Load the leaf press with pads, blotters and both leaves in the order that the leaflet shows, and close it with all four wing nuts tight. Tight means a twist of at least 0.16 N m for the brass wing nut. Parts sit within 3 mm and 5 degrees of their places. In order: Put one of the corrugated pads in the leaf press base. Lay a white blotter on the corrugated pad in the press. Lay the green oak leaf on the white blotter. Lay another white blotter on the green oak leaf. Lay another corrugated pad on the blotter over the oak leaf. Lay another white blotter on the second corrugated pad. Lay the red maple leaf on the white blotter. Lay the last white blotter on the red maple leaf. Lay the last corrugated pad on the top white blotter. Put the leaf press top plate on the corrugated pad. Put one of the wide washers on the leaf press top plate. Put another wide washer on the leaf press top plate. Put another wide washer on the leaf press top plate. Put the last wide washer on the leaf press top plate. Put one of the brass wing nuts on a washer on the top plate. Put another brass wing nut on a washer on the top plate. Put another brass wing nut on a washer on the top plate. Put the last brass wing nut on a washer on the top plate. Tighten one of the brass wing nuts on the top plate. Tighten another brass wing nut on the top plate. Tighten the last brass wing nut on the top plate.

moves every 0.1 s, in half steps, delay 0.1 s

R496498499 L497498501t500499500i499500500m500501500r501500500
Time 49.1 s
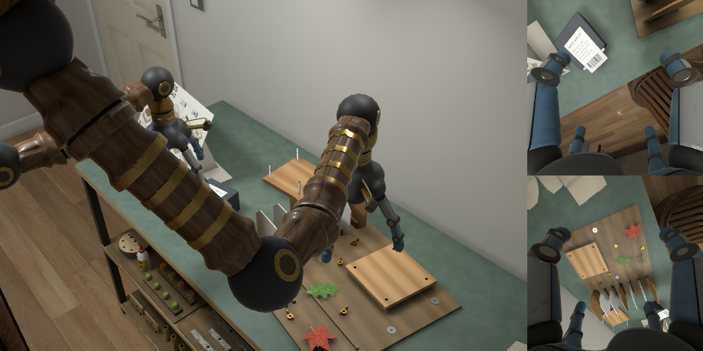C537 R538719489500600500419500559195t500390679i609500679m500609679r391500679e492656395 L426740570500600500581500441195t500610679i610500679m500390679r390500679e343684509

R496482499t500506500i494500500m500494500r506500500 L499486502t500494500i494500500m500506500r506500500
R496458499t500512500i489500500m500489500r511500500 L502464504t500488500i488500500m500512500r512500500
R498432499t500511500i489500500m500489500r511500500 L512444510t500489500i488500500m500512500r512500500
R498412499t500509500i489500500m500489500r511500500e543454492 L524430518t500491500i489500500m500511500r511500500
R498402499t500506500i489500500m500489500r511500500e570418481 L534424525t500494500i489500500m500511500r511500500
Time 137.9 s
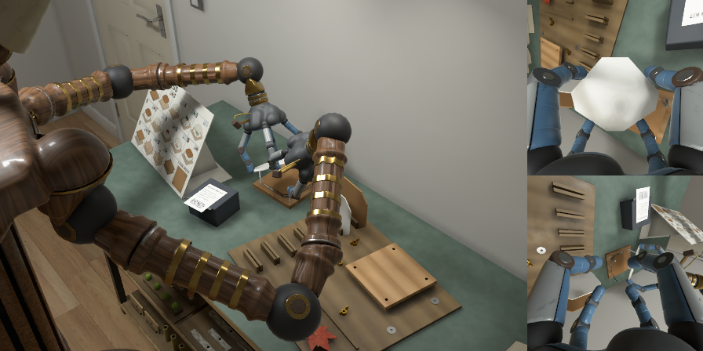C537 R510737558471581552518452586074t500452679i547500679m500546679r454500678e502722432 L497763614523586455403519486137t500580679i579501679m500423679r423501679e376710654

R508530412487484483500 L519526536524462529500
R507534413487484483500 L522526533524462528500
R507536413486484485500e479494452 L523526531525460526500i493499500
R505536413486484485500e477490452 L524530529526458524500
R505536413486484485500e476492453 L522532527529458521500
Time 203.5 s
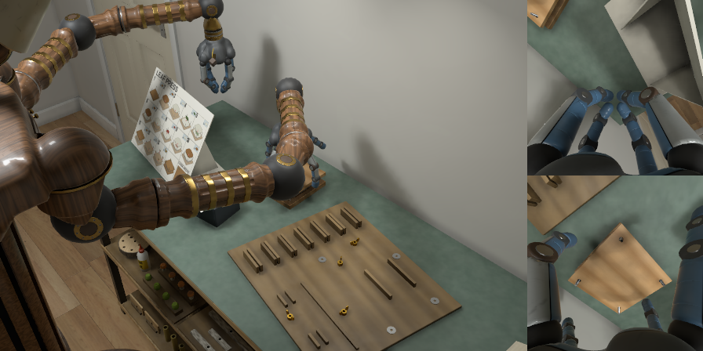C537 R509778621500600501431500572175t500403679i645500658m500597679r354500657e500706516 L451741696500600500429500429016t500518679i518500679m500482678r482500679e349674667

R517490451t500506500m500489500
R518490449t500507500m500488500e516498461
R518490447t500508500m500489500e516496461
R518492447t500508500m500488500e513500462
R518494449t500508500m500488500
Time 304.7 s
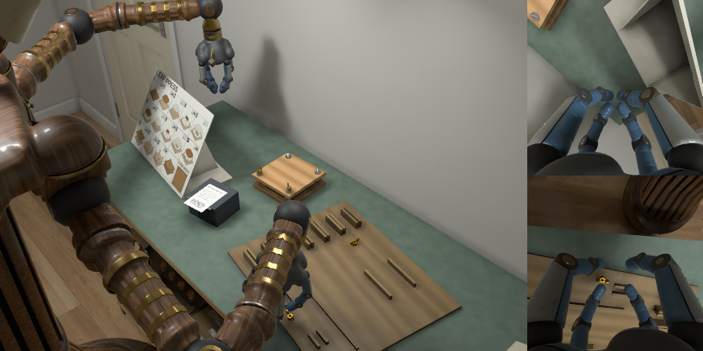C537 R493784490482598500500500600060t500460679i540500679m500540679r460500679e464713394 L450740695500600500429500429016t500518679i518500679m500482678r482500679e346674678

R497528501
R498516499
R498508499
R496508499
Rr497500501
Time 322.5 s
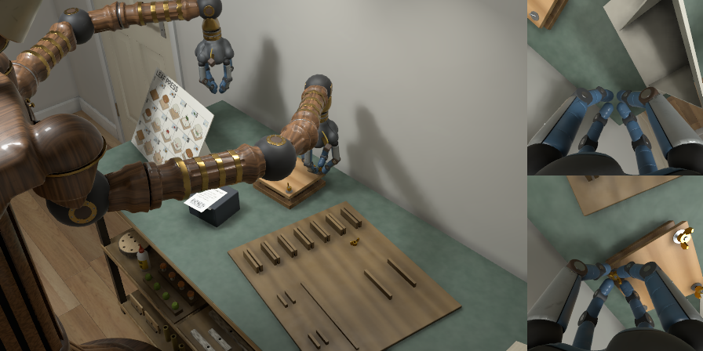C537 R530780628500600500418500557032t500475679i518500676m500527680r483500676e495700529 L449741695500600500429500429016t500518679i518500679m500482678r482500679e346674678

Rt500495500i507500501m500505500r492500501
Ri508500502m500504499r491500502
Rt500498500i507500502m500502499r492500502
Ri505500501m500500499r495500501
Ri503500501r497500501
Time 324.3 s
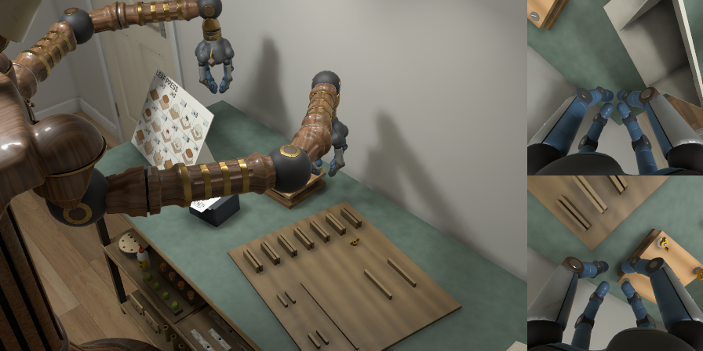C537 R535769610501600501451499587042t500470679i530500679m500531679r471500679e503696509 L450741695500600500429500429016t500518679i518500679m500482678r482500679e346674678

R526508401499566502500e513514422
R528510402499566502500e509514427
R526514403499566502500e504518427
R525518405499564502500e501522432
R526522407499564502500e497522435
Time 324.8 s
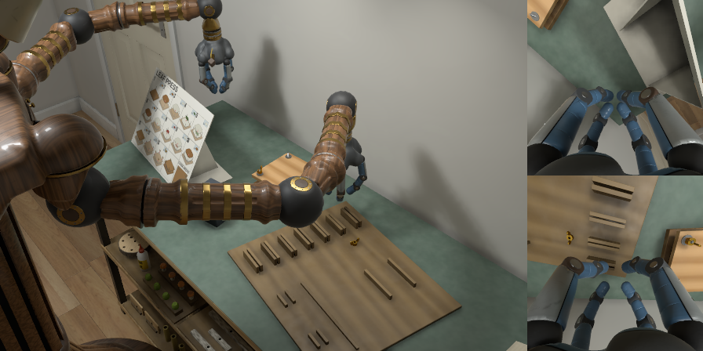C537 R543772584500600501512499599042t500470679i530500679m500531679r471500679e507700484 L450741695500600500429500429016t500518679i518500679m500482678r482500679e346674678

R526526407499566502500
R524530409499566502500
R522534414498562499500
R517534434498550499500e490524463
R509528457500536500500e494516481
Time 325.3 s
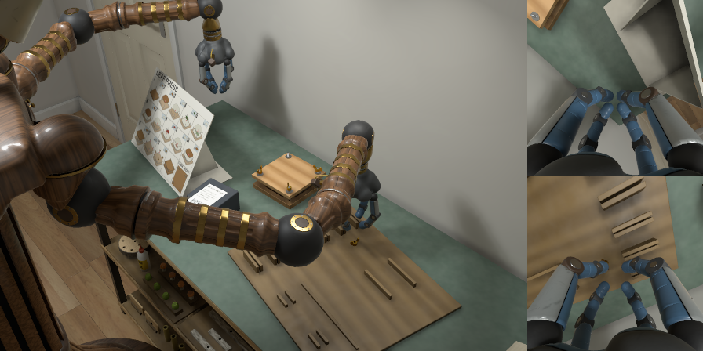C537 R551780559500600500568500574042t500470679i530500679m500531679r470500679e505708464 L450740695500600500429500429016t500518679i518500679m500482678r482500679e346674678

R505514479500520500500
R501504492
hold
hold
hold
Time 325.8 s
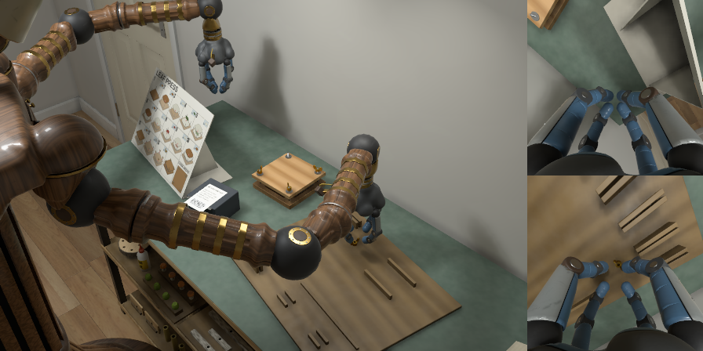C537 R552784553500600501579500561042t500470679i530500679m500531679r470500679e504710459 L450741695500600500429500429016t500518679i518500679m500482678r482500679e346674678

hold
hold
R497498503
hold
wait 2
R499516497500506500500
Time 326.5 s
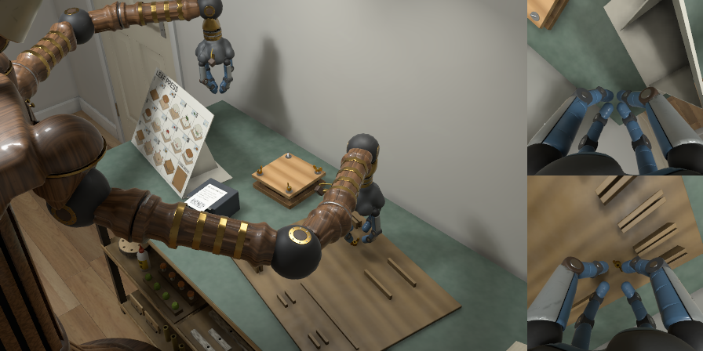C537 R552784553500600500579500561042t500470679i530500679m500531679r470500679e504710460 L450741695500600500429500429016t500518679i518500679m500482678r482500679e346674678

R499534497500512500500
R498534499
R498524499
R498516499
R499510497
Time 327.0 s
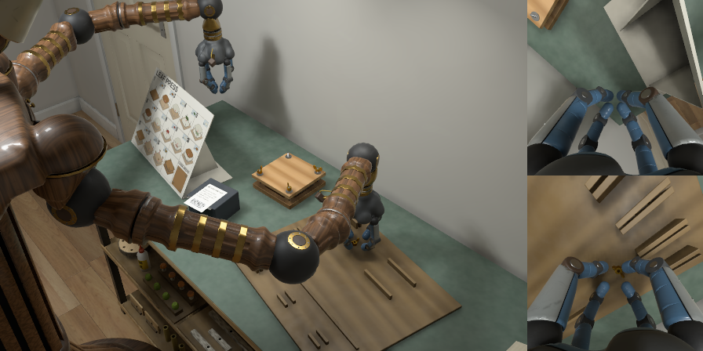C537 R552792553500600500582500557042t500470679i530500679m500531679r470500679e503714461 L450741695500600500429500429016t500518679i518500679m500482678r482500679e346674678

R500504494
R503500491
R507498487
R507498487
R507498487
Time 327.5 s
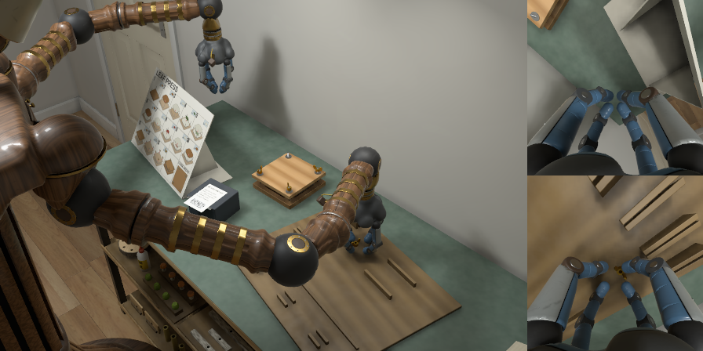C537 R554793551500600500582500557042t500470679i530500679m500531679r470500679e502715460 L450741695500600500429500429016t500518679i518500679m500482678r482500679e346674678

R503496491
R498492499
R490486509
R489478513e507484515
R490472511
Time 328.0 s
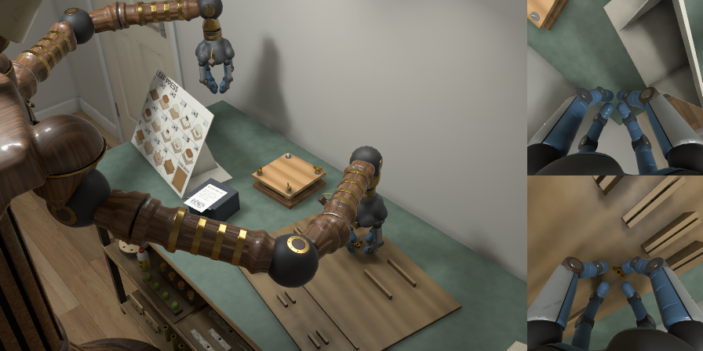C537 R554791551500600501582500557042t500470679i530500679m500531679r471500679e502715459 L450741695500600500429500429016t500518679i518500679m500482678r482500679e346674678

R494480506
hold
hold
hold
hold
R497510501500506500500
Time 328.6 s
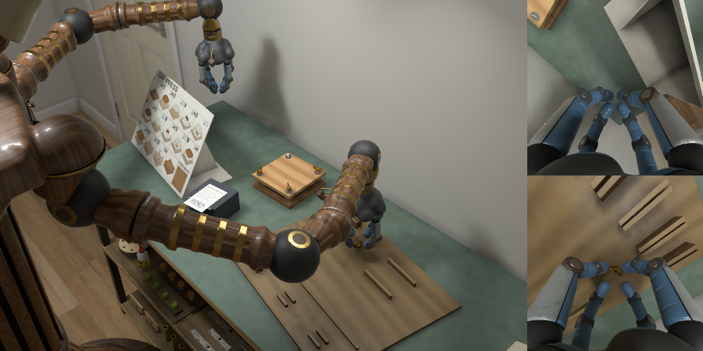C537 R553788552500600500582500557042t500470679i530500679m500531679r470500679e503712459 L450741695500600500429500429016t500518679i518500679m500482678r482500679e346674678

R496522501500510500500
R496520501500508500500
R498512499
hold
hold
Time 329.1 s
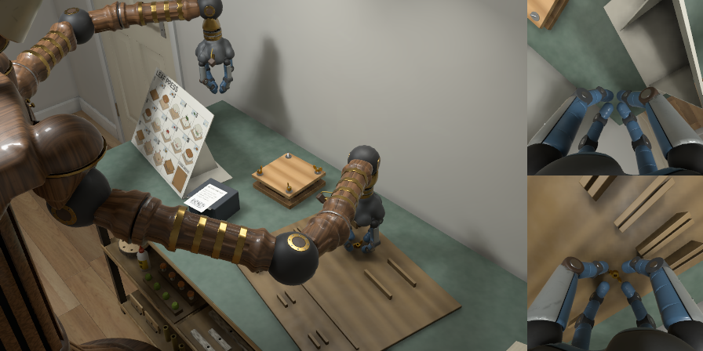C537 R553793552500600500585500552042t500470679i530500679m500531679r470500679e502715460 L450741695500600500429500429016t500518679i518500679m500482678r482500679e346674678

Rt500504499i498500500m500498500r503500500
R498498499t500506499i495500500m500492500r505500500
Rt500506500m500490500
Rt500505500i495500500m500495500r505500500
Rt500499500i495500500m500500499r505500500
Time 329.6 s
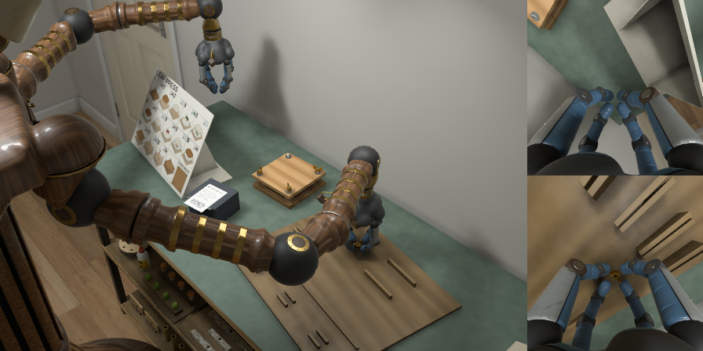C537 R553793552500600500585500552031t500475679i526500679m500525680r475500679e502715460 L450741695500600500429500429016t500518679i518500679m500482678r482500679e346674678

Rt500499499i495500500m500500499
Rt500504498i497500498m500493497r503500498
Rt500506498i497500497m500491497r503500497
hold
hold
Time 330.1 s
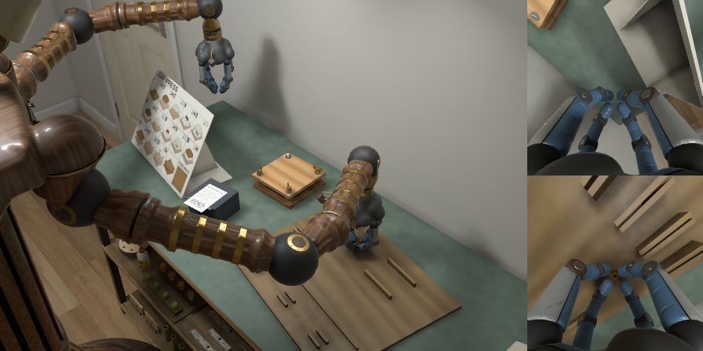C537 R553793552500600500585500552029t500475679i520500676m500524679r481500676e502715460 L450741695500600500429500429016t500518679i518500679m500482678r482500679e346674678

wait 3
R498494499
R498486499
R498476499
R494466504500502500500
R482456534500512500500e510482531
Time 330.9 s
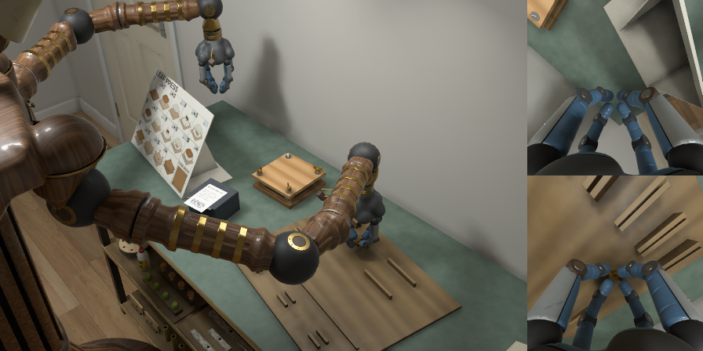C537 R553789552500600500585500552029t500475679i520500676m500524679r481500676e503714460 L450741695500600500429500429016t500518679i518500679m500482678r482500679e346674678

R469450565500522500500e513480553
R459454585498526499500e511484570
R455462590498528499500e510486580
R455470590500528500500e507490583
R457472591502528501500e503492582
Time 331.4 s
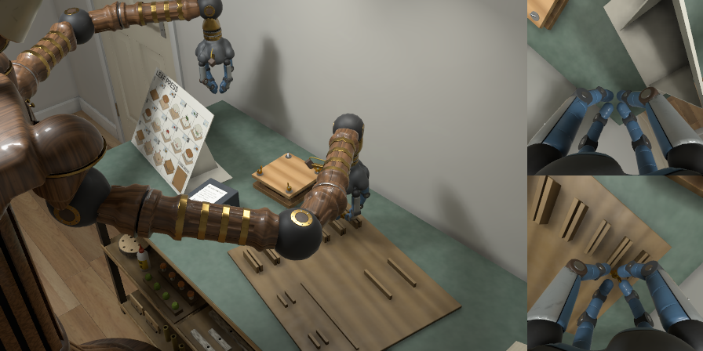C537 R544778572500600500595500532029t500475679i520500676m500524679r481500676e505709472 L450741695500600500429500429016t500518679i518500679m500482678r482500679e346674678

R455476590502528501500e500492585
R455478590500526500500
R455480592500526500500
R455484592501528498500
R455484592501528498500e485488592
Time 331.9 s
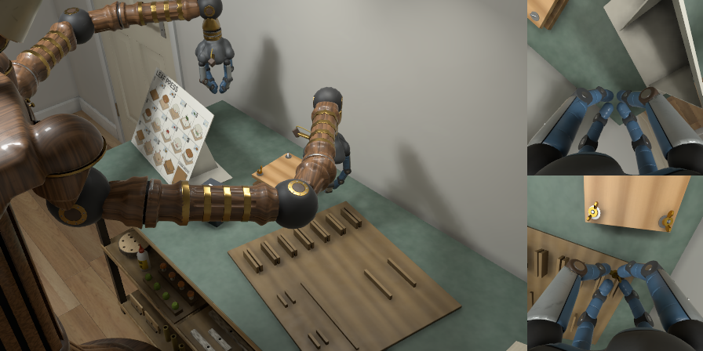C537 R532773597499600500600501506029t500475679i520500676m500524679r481500676e505707494 L450741695500600500429500429016t500518679i518500679m500482678r482500679e346674678

R455484592500528500500e479484595
R455486592502528501500e474490597
R455490590503526499500e471490596
R457490591501526498500
R457490593501528498500
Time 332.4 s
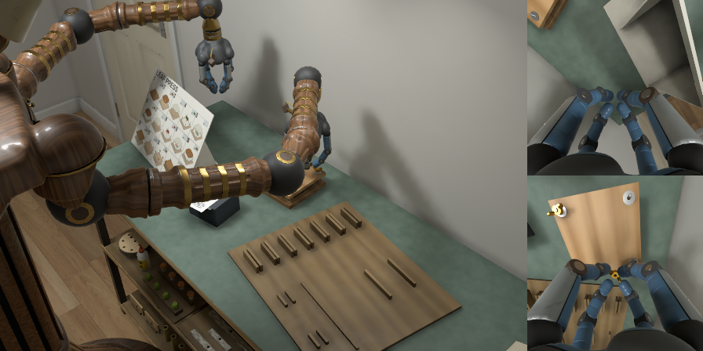C537 R520770623499600499598501480029t500475679i520500676m500524679r481500676e499704518 L450741695500600500429500429016t500518679i518500679m500482678r482500679e346674678

R455494592503528499500
R456496588503526499500
R459498581503524499500e442486592
R465504570501522498500e439482582
R480510540
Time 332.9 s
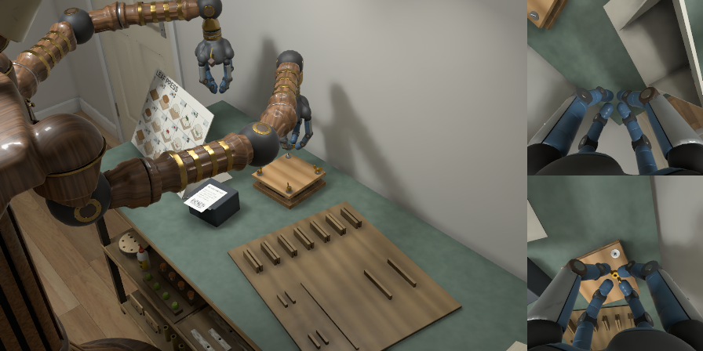C537 R508769648499600499590501456029t500475679i520500676m500524679r481500676e485700544 L449741695500600500429500429016t500518679i518500679m500482678r482500679e346674678

R494514511503504499500
R502514494
R503508492
hold
hold
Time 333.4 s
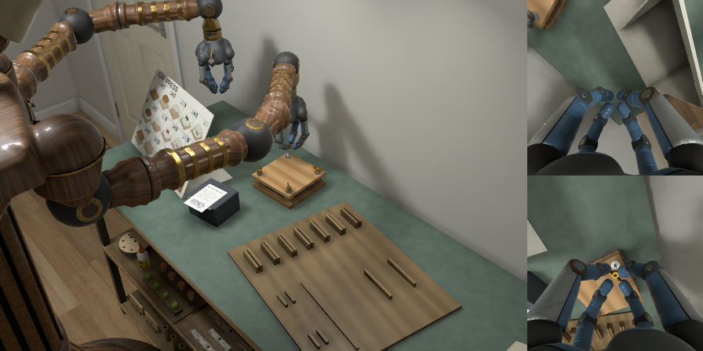C537 R507772651499600500588501452029t500475679i520500676m500524679r481500676e481701549 L450741695500600500429500429016t500518679i518500679m500482678r482500679e346674678

hold
hold
hold
hold
hold
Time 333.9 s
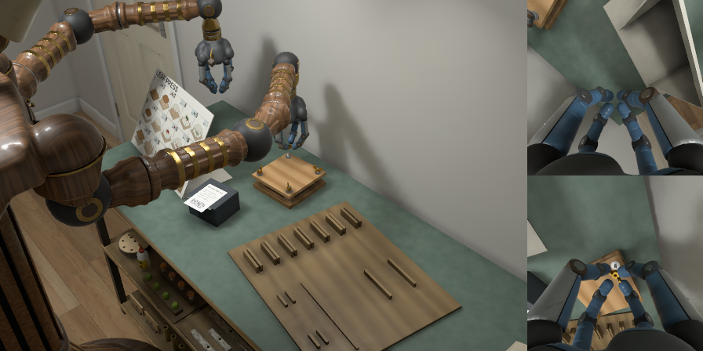C537 R507772651499600500588501452029t500475679i520500676m500524679r481500676e481701549 L449741695500600500429500429016t500518679i518500679m500482678r482500679e346674678

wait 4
R500498494
hold
hold
hold
R497502497
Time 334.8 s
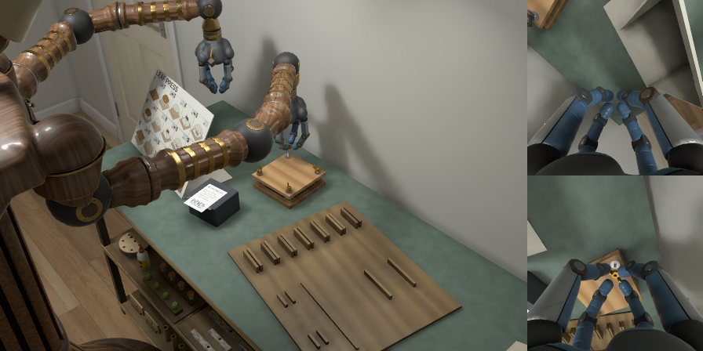C537 R507772651499600500588501452029t500475679i520500676m500524679r481500676e481701549 L449741695500600500429500429016t500518679i518500679m500482678r482500679e346674678

R497508497
R499512497
R499512497
R497510497
R497508497501500498500
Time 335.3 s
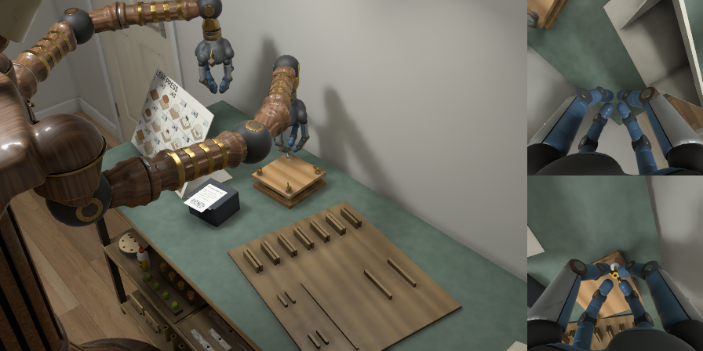C537 R507775651499600500588501452029t500475679i520500676m500524679r481500676e481702549 L449741695500600500429500429016t500518679i518500679m500482678r482500679e346674678

R499506496
R499504496
R499504496
R499504497
R499502497
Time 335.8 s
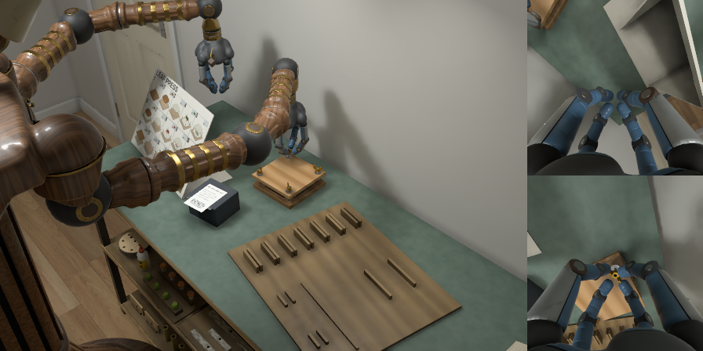C537 R507777651500600500588500452029t500475679i520500676m500524679r481500676e481703549 L449741695500600500429500429016t500518679i518500679m500482678r482500679e346674678

hold
hold
R499502496
R499506496
R499508496
R499504496t500504498m500496498
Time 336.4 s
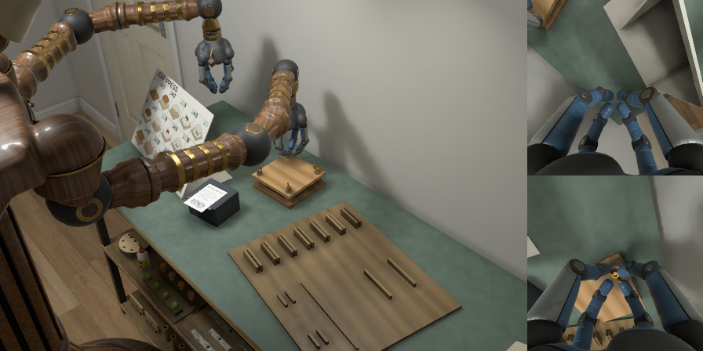C537 R507779651500600500588500452029t500475679i520500676m500524679r481500676e480704549 L449741695500600500429500429016t500518679i518500679m500482678r482500679e346674678

R498502495t500501499m500499499
Rt500499500m500501500
Ri502500500m500502500r498500500
Rt500498500i503500500m500502500r497500500
Rt500498500i504500500m500503500r496500500
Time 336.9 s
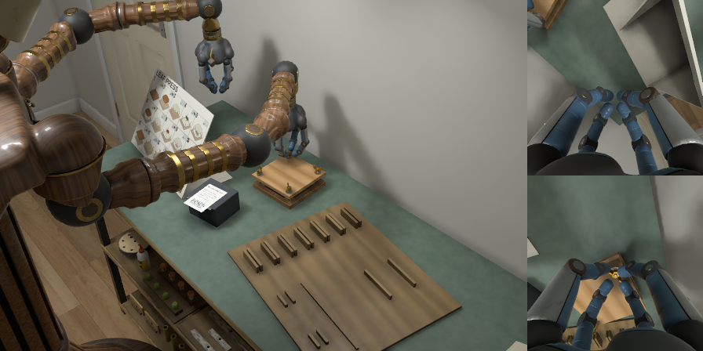C537 R507780651500600500588500452032t500474679i520500676m500525679r480500676e480705549 L449741695500600500429500429016t500518679i518500679m500482678r482500679e346674678

Rt500496499i504500500m500504500r495500500
Rt500497500i504500501m500505500r495500501
Ri504500502m500503500r495500502
Ri504500502r495500502
Ri504500502r496500502
